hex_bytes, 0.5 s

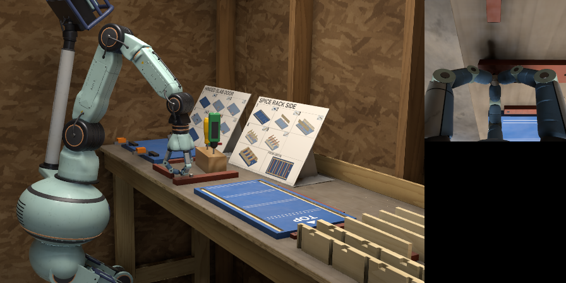R -107 515 2017, 1 100 0, 100 -1 -3, 10, tips 0 -14 132, 11 6 132, -11 6 131. Base. Camera 548, 0 19 98, 100 0 0

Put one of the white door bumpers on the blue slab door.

C5B7605756BC7EA805FFF800800800800800800800800800800800800
